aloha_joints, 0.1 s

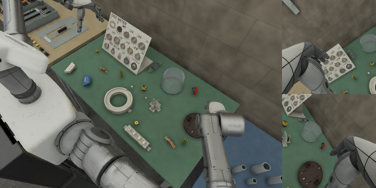R joints 33 105 -42 126 93 -35 5, 531 -437 314, 4 -1 -100, 85 53 3, 71, tips 9 -10 133, 17 108 136, 7 47 80, -11 43 71. L joints 91 81 -43 127 -88 97 -112, 438 213 531, 0 0 -100, -100 0 0, 104, tips 9 10 133, 25 -112 135, 6 -113 135, -11 -113 131. Torso joints 872. Base. Camera 80 -446 1044, 39 37 -84, 69 -73 1
[1.584, 1.421, -0.754, 2.213, -1.531, 1.700, -1.963, 1.00, 0.009, 0.010, 0.133, 0.025, -0.112, 0.135, 0.006, -0.113, 0.135, -0.011, -0.113, 0.131, 0.570, 1.841, -0.730, 2.199, 1.617, -0.604, 0.087, 0.69, 0.009, -0.010, 0.133, 0.017, 0.108, 0.136, 0.007, 0.047, 0.080, -0.011, 0.043, 0.071, 0.872, 0.000, 0.000, 0.000]

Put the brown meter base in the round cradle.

[1.583, 1.421, -0.754, 2.213, -1.532, 1.700, -1.963, 1.00, 0.009, 0.010, 0.133, 0.025, -0.112, 0.135, 0.006, -0.113, 0.135, -0.011, -0.113, 0.131, 0.570, 1.847, -0.732, 2.196, 1.631, -0.627, 0.114, 0.69, 0.009, -0.010, 0.133, 0.017, 0.112, 0.134, 0.007, 0.047, 0.080, -0.011, 0.043, 0.071, 0.872, 0.000, 0.000, 0.000]
